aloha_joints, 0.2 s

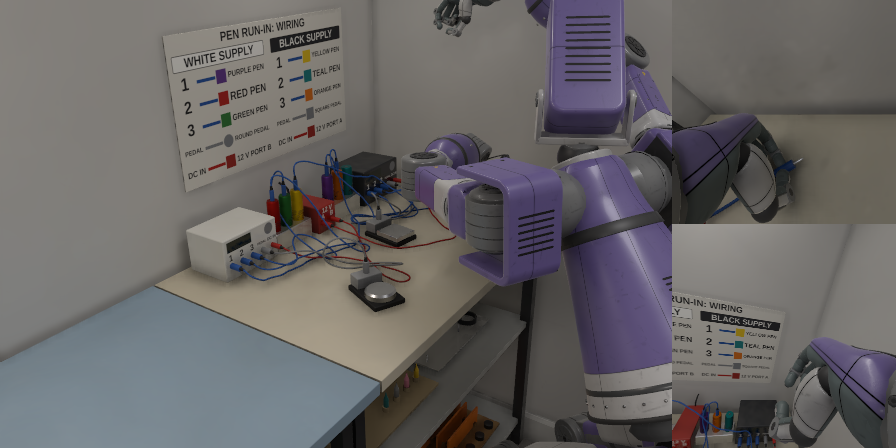R joints 158 23 -71 60 -93 77 -136, 638 -43 1263, 20 42 -88, 96 8 25, 11, tips 17 28 107, 17 66 108, 7 43 74, -10 40 66. L joints 120 -3 -92 57 60 -58 55, 658 -147 795, -2 -7 -100, -96 28 0, 0, tips 18 -37 105, 19 -56 107, 6 -44 68, -10 -40 60. Torso joints 276. Base. Camera -688 789 1456, 85 -34 -40, -39 -92 -5
[2.101, -0.055, -1.613, 1.003, 1.039, -1.010, 0.962, 0.00, 0.018, -0.037, 0.105, 0.019, -0.056, 0.107, 0.006, -0.044, 0.068, -0.010, -0.040, 0.060, 2.759, 0.398, -1.247, 1.055, -1.616, 1.337, -2.367, 0.12, 0.017, 0.028, 0.107, 0.017, 0.066, 0.108, 0.007, 0.043, 0.074, -0.010, 0.040, 0.066, 0.276, 0.000, 0.000, 0.000]

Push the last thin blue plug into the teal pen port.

[2.105, -0.054, -1.610, 1.004, 1.043, -1.015, 0.960, 0.00, 0.020, -0.056, 0.093, 0.023, -0.038, 0.095, 0.006, -0.044, 0.066, -0.010, -0.041, 0.058, 2.759, 0.398, -1.247, 1.055, -1.616, 1.337, -2.367, 0.12, 0.017, 0.029, 0.107, 0.017, 0.066, 0.108, 0.007, 0.044, 0.074, -0.010, 0.040, 0.066, 0.275, 0.000, 0.000, 0.000]
